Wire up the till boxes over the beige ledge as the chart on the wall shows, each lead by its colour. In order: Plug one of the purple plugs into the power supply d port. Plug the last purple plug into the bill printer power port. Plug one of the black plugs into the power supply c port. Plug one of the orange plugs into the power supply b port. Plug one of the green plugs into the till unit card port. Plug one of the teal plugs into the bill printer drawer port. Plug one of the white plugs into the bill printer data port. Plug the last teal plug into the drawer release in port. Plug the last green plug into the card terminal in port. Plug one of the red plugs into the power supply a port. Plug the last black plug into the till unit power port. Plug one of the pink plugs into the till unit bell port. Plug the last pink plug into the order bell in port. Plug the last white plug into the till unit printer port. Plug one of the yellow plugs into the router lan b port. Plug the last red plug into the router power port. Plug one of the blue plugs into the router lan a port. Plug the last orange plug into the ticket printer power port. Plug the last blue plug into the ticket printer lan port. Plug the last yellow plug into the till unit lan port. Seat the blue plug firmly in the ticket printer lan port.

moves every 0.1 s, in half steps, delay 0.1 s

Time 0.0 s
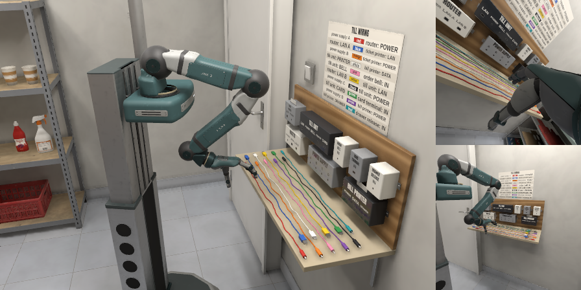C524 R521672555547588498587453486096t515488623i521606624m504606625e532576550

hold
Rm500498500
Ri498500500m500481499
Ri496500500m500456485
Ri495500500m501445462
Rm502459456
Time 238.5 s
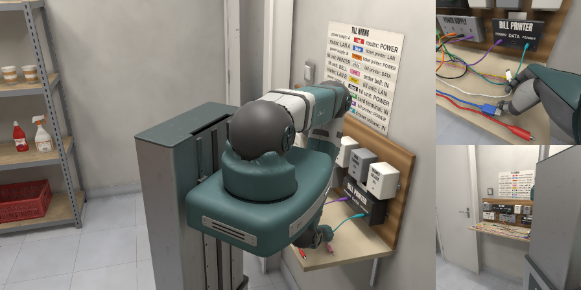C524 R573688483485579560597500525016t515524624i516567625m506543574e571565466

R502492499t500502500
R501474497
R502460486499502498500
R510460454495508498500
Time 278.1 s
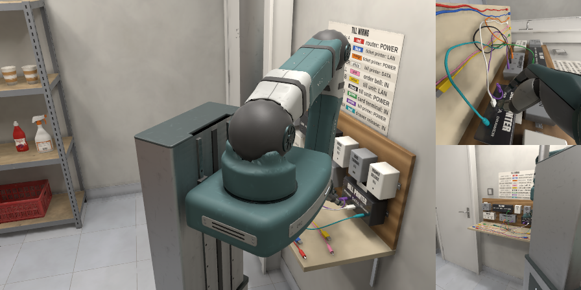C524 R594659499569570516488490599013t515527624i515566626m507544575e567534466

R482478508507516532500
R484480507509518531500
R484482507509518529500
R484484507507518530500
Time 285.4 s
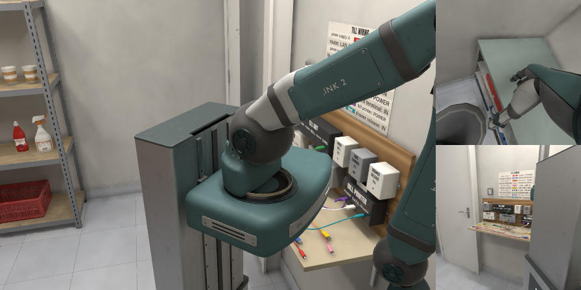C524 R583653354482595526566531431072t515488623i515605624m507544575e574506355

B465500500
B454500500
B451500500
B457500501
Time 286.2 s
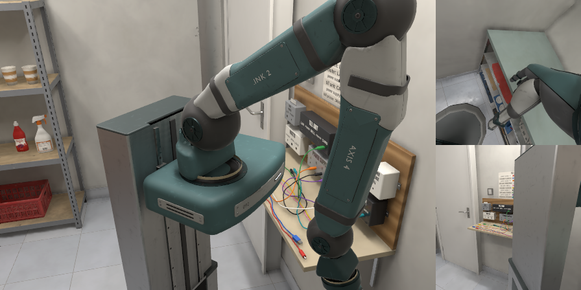C524 R561653370483595526566531431072t515488623i515605624m507544575e553506369

B501500470
B500500459
R497498499 B500500448
B500500440
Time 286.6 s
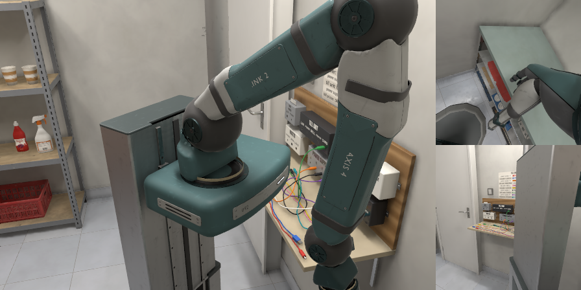C524 R557653364484595527560531426072t515488623i515605624m507544575e549506364

B500500432
B500500427
B500500424
B500500422
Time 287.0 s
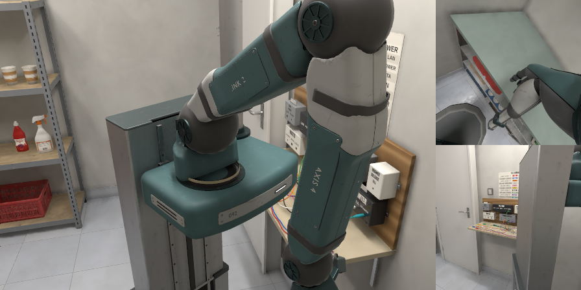C524 R544653351490595530544531416072t515488623i515605624m507544575e536506353

B500500422
B500500425
R498500501500500500500 B500500429
B500500435
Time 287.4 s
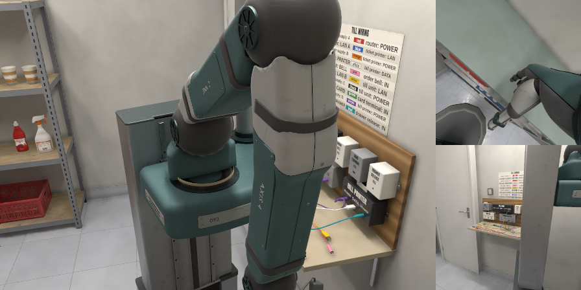C524 R527653340497595532524531408072t515488623i515605624m507544575e519506344

B500500442
B500500452
B500500462
B500500474
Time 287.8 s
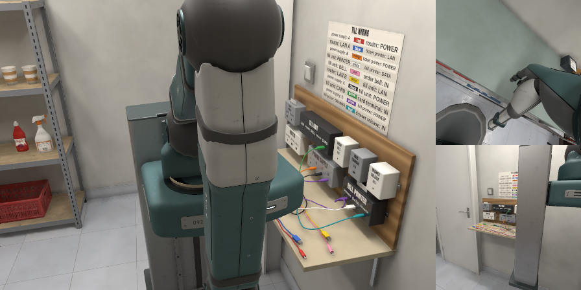C524 R511653334503595532507531405072t515488623i515605624m507544575e505506339

B500500486
R503500501 B499500497
B495500501
B490500501
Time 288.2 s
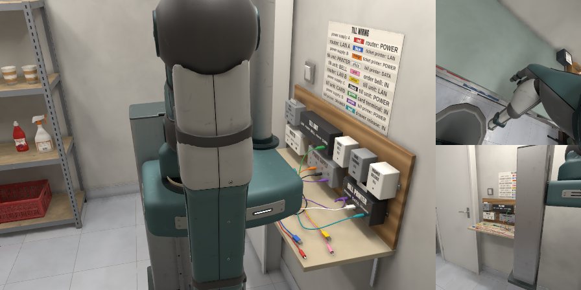C524 R507653333505595531502531405072t515488623i515605624m507544575e501506339

B484500500
B478500500
B473500500
B468500500
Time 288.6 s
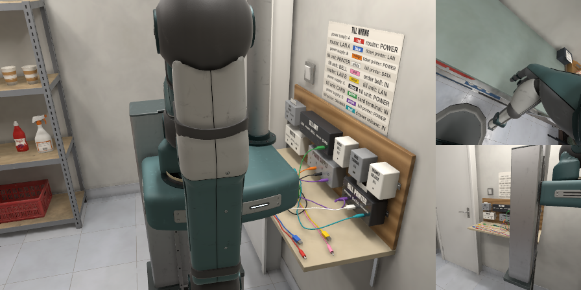C524 R506653339504595531502531405072t515488623i515605624m507544575e500506345

B463500500
B458500500
B454500500
B449500500
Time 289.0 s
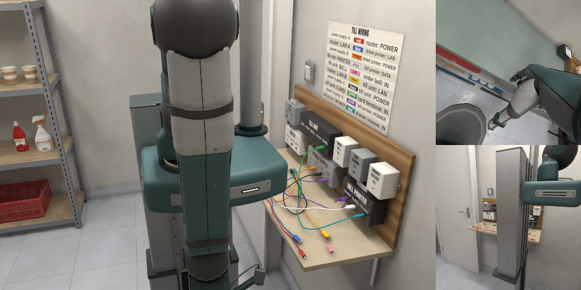C524 R502653354504595531502531405072t515488623i515605624m507544575e496506360

B445500500
B442500499
B439500499
B436500499
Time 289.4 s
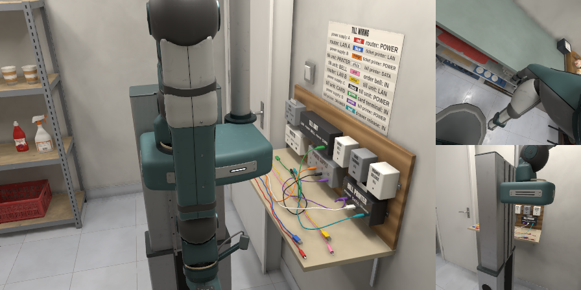C524 R496653381505595531502531405072t515488623i515605624m507544575e490506390

B433500500
B430500500
B429500500
B427500499
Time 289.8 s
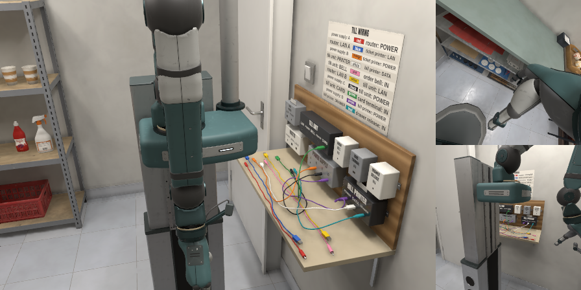C524 R491653405505595531502531405072t515488623i515605624m507544575e485506411

B426500499
B425500499
B425500500
B426500500
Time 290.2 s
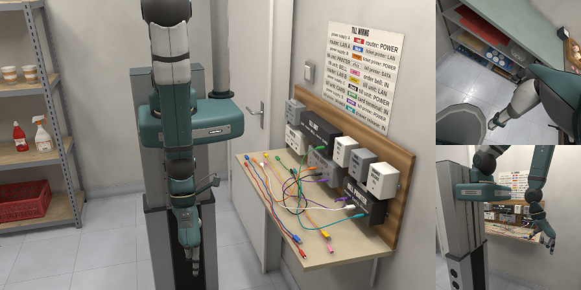C524 R482653441505595531502531405072t515488623i515605624m507544575e476506450

R499500498 B426500500
B427500499
B428500499
B430500499
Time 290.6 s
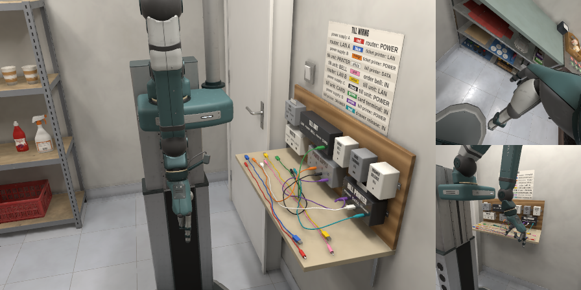C524 R476653468505595531502531405072t515488623i515605624m507544575e470506474

B433500500
B436500500
B439500500
B441500499
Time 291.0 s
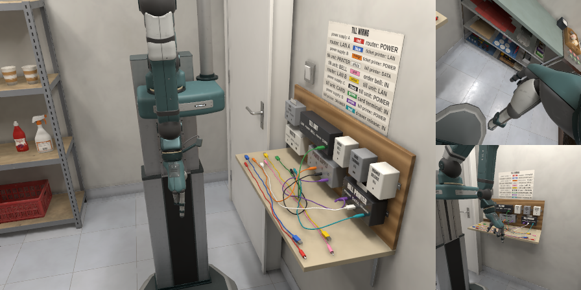C524 R470653497505595531502531405072t515488623i515605624m507544575e464506502

B445500499
B449500500
B454500500
B458500500
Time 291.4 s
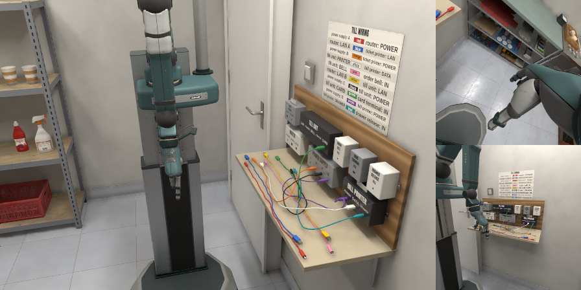C524 R464653523505595531502531405072t515488623i515605624m507544575e457506531

B463500500
B467500500
B472500500
B478500500
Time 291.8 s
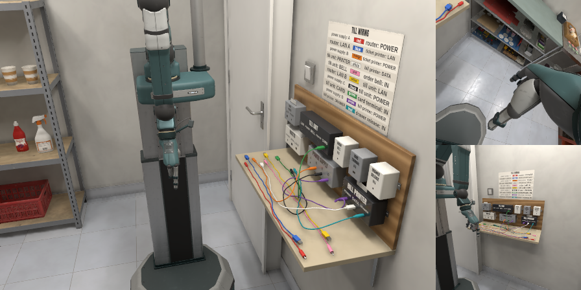C524 R460653538505595531502531405072t515488623i515605624m507544575e454506545

B484500500
B489500500
B494500500
B498500503
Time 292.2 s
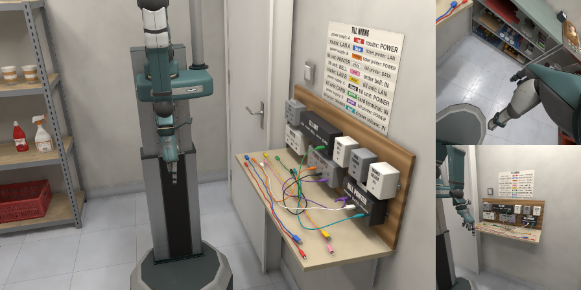C524 R459653544505595531502531405072t515488623i515605624m507544575e453506550

B500500512
B501500524
B501500537
R503500501 B500500548
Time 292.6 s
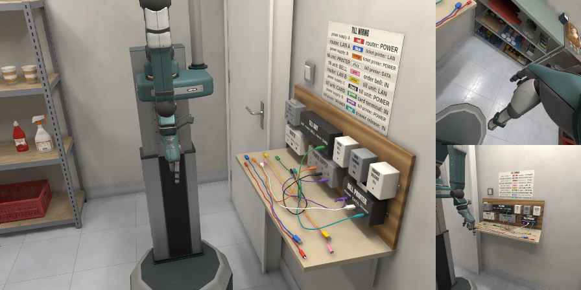C524 R463653545503595532506531405072t515488623i515605624m507544575e458506551

B500500557
B500500564
B500500570
R500500500500498500500 B500500575
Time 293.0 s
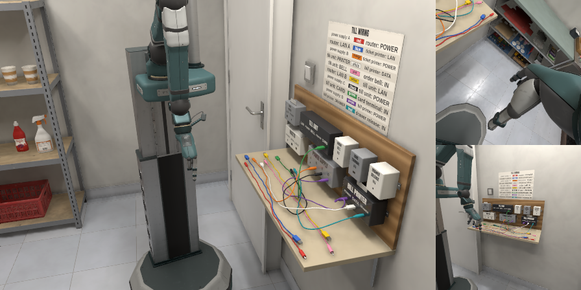C524 R476653550499595532520531407072t515488623i515605624m507544575e469506554

B500500578
R501498502 B500500579
B500500577
B500500573
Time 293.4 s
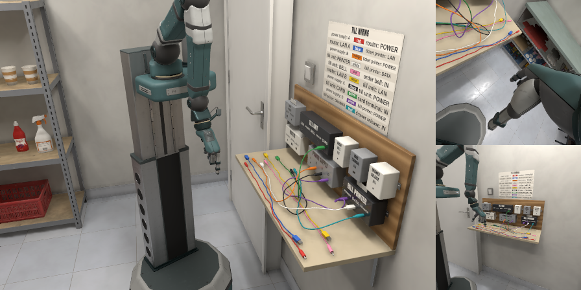C524 R496653562490595530544531416072t515488623i515605624m507544575e490506566

B500500568
B500500560
B500500551
R499500498 B500500542
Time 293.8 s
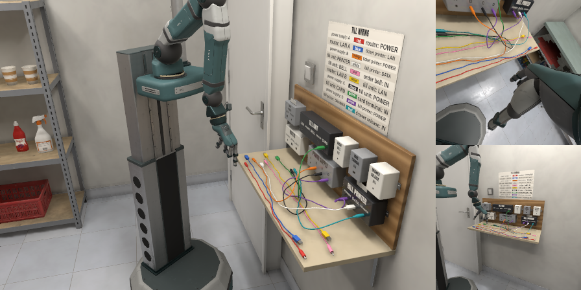C524 R509653575484595527560531426072t515488623i515605624m507544575e502506576

B500500531
B500500519
hold
R499500498500502500500 B508500501
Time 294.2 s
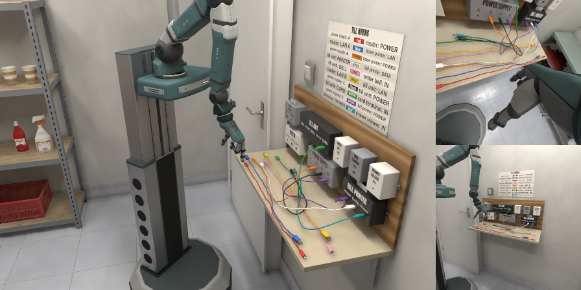C524 R513653580482595526566531431072t515488623i515605624m507544575e505506580

B522500499
B536500499
B547500499
B556500499
